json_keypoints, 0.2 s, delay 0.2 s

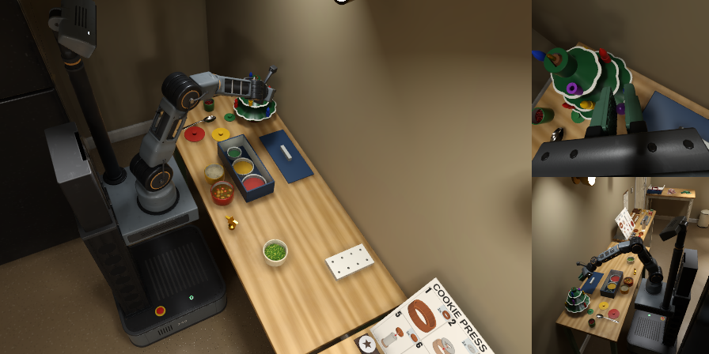R 614 208 223, 58 48 -66, 62 -78 -2, 13. Base. Camera -54 -964 1397, 31 52 -79, 89 -45 6
{"arm": {"points": [544.9, 150.5, 302.5, 603.5, 220.7, 223.0, 624.3, 194.6, 222.4]}, "base": [0.0, 0.0, 0.000]}

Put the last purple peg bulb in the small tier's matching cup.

{"arm": {"points": [527.7, 211.9, 313.9, 580.9, 289.1, 237.7, 601.6, 269.4, 237.5]}}
